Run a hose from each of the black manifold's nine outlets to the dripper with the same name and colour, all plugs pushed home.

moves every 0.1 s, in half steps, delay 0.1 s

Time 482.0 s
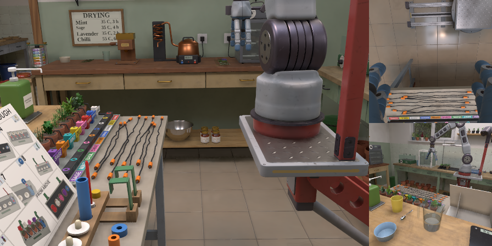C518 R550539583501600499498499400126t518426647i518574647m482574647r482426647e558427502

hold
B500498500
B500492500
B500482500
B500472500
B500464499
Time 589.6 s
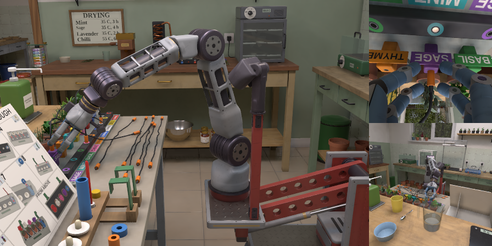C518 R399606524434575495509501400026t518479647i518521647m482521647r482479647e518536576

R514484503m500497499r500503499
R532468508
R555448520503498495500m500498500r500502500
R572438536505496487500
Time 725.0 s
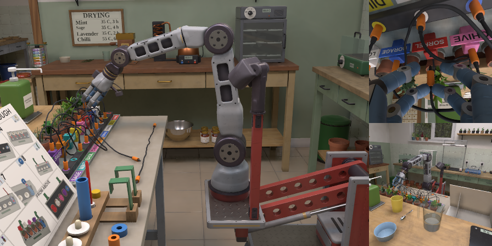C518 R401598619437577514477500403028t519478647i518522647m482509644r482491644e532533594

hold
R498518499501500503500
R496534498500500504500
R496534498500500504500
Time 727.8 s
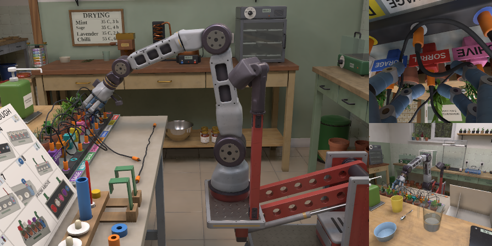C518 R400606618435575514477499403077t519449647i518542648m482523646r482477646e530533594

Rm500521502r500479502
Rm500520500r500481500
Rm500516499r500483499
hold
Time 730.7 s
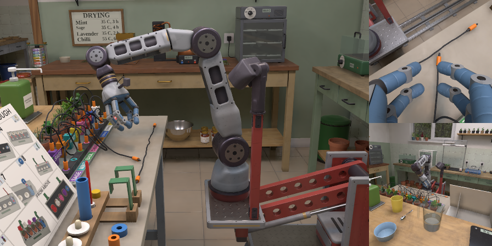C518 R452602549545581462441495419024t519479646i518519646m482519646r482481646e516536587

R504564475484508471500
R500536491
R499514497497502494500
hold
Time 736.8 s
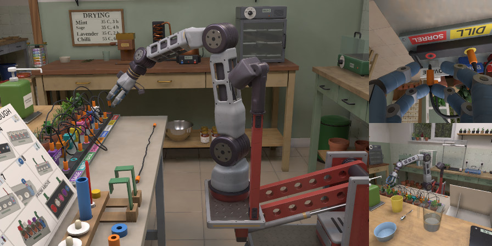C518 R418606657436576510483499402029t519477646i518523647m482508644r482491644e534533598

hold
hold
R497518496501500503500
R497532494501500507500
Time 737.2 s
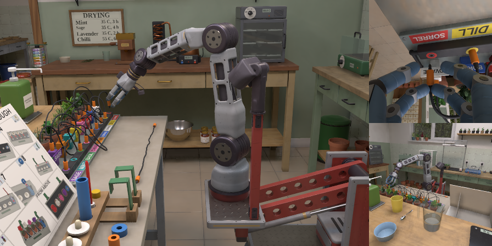C518 R418607657435575511482500402029t519477646i518523647m482508644r482491644e534533599

R497532496502500505500
R501520498
R500516500
R500514500
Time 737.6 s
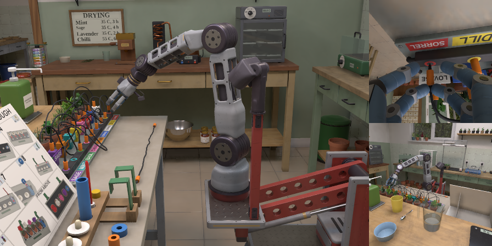C518 R418611656433574512482500402029t519477646i518523647m482508644r482491644e533533599

R500510500
hold
hold
hold
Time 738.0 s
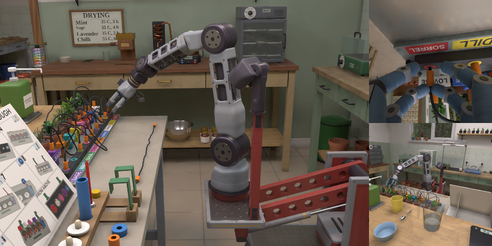C518 R418613656433573512482500402029t519477646i518523647m482508644r482491644e533533599

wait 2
R497508501
R497516501
R497522501
R500526500
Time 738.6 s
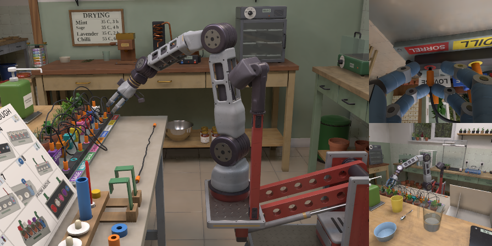C518 R417613656433573512482500402029t519477646i518523647m482508644r482491644e532533599

R500532500
R500536500
R498528499
hold
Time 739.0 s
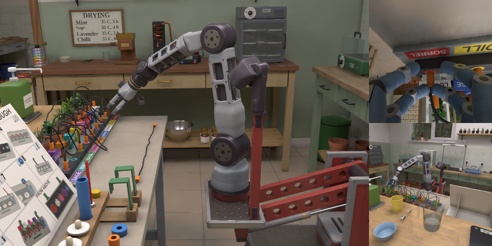C518 R417615656432572513482500402029t519477646i518523647m482509643r482491643e532533600

R498528499
hold
hold
R498510499
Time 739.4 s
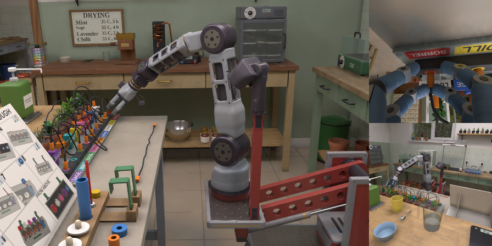C518 R417615656431572513482500402029t519477646i518523647m482509643r482491643e532533600

R498498499
R498494499
R497496501
hold
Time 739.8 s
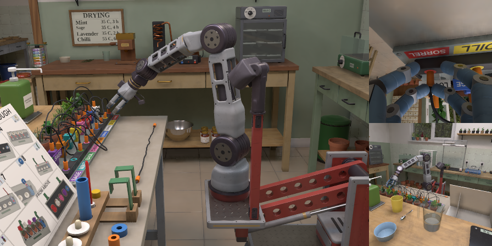C518 R417615656433573512482500402029t519477646i518523647m482508643r482491643e532533600

hold
Rt500502500i500498500m500511503r500489503
Rm500516504r500485504
Rm500518504r500483504
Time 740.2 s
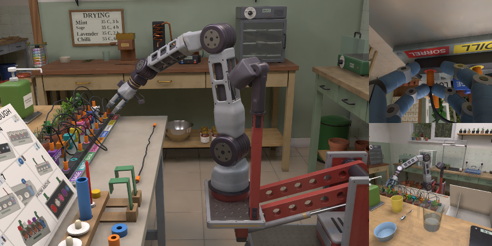C518 R417615656433574512482500402028t519478646i518522647m482510644r482489644e532533600

Rm500509502r500492502
R503498499m500501500r500499500
R510490498m500497499r500503499
R519480494
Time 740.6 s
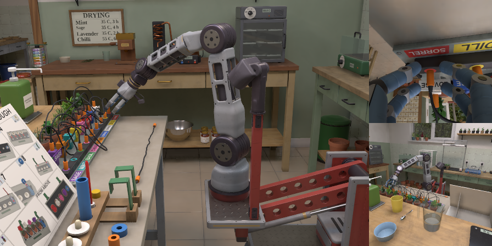C518 R417614656433574512482500402025t519479646i518521647m482523647r482477647e532533600

R533468493504496497500
R544458489507490490500m500499500r500501500
R553452485515482481500
R556454480522476471500
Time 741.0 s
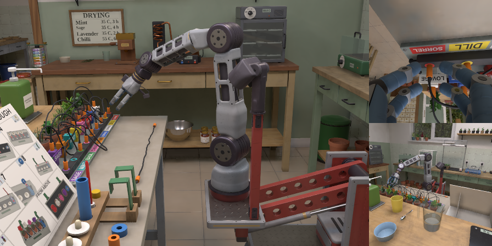C518 R425608655436576511487504401025t519479646i518521647m482521646r482479646e538532596

R560456477529468463500
R560460477533464459500
R558466472534460457500
R556472466535460455500
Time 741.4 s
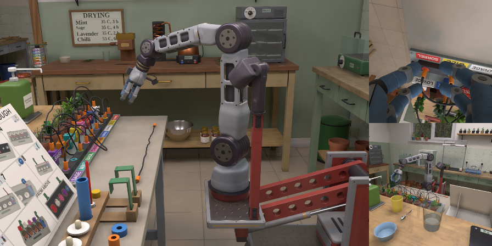C518 R439598649456588517517527405025t519479646i518521647m482521646r482479646e546532590

R556478462535460455500
R556484459535460455500
R553492456535462455500
R549500454534462457500
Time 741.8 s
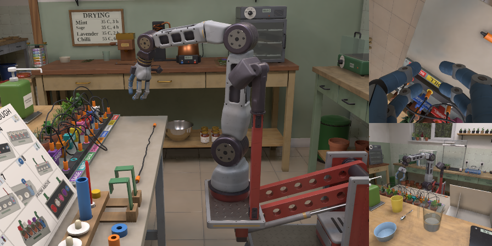C518 R449595643475593528548537420025t519479646i518521647m482521646r482479646e551532588

R546508452534460457500
R544514451533460454500
R541522449533462454500
R540530451534462457500
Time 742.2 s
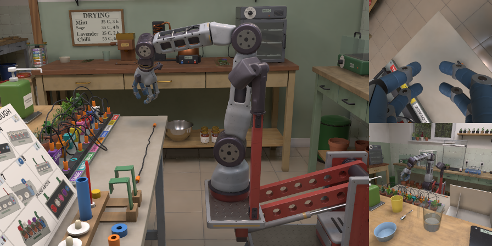C518 R459597634493589546577534447025t519479646i518521647m482521646r482479646e556533589

R534540453534460457500
R528548456532462456500
R521554461531464458500
R517556468529468463500
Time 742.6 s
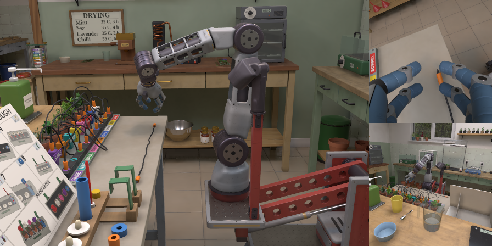C518 R466604625502576565596517477025t519479646i518521647m482521646r482479646e556533592

R509550480522474471500
R501540489516480479500
R500524496508490489500
hold
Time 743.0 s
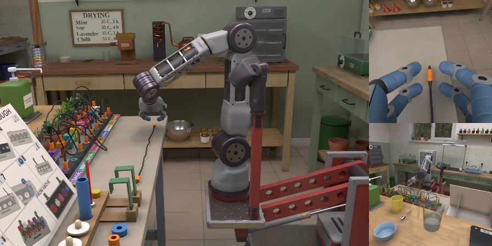C518 R467613622503564577600501496025t519479646i518521647m482521646r482479646e550532593

hold
R500500500498500499500
hold
hold
